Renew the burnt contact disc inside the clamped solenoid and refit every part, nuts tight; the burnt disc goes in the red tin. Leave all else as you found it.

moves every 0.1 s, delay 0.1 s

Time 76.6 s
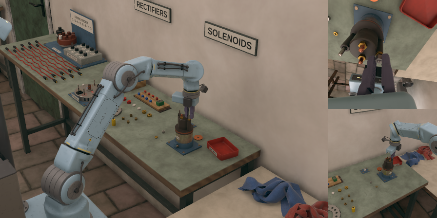C529 R526732652500600500592500461012e462664604

R500500502500445500500
R500500502500443501500
R499500502500443501500
R499500501500444500500
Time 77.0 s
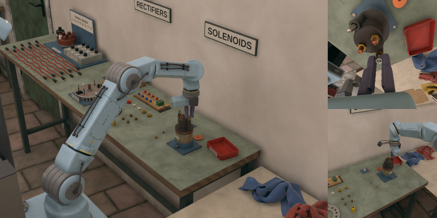C529 R526732653500600500592500539011e466664601

R499500501500445500500
R499500500500446500500e510500489
R498500500500446500500
R498500500500446500500
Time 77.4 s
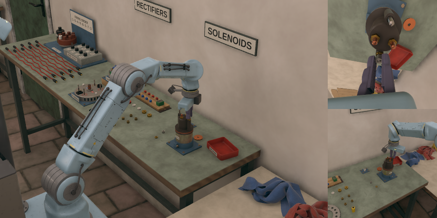C529 R525732654500600500533500594011e469664597

R498500499500446500500
R499500499500447500500
R499500498500446500500
R499500498500446500500
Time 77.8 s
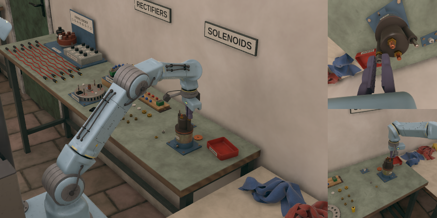C529 R524732654500600500455500589011e472664593

R499500498500447500500
R500500498500446500500
R500500497500447500500
R501500497500447500500e511504489
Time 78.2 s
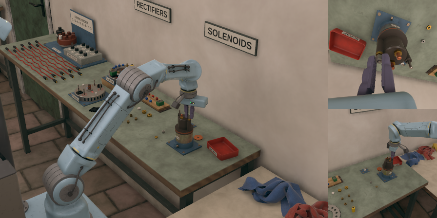C529 R523732653500600500404500529011e475664589

R501500498500448500500
R501500498500447501500
R502500498500449501500
R502500498500449500500
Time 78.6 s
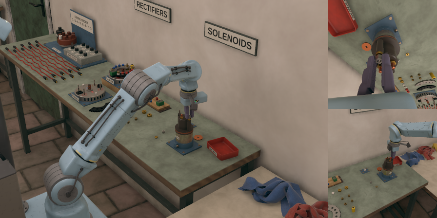C529 R524732651500600500412500452011e479666585

R502500499500448500500
R502500499500449501500
R502499499500456501500
R502498499500464500500
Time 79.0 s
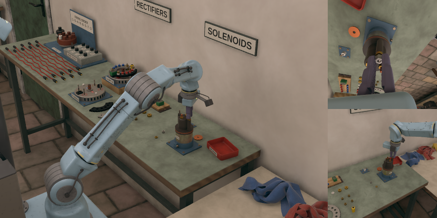C529 R525732651500600500470500405011e482667583

R501498500500479500500
hold
hold
R500492500500502500500
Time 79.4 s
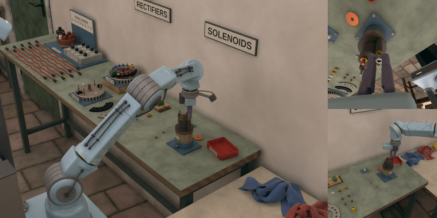C529 R525731651500600500504500400011e483668582

R501484498500504500500
R504485493500507500500
R509494487500510500500
R514510479500516500500e507500485
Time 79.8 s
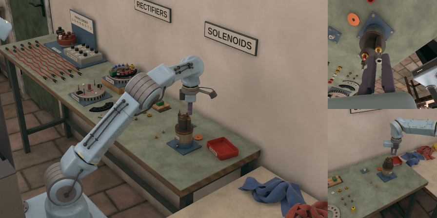C529 R526727649500600500498500400011e482667581

R516525474500522500500
R518537473500527500500
R516544475500530500500
R514547478500531500500
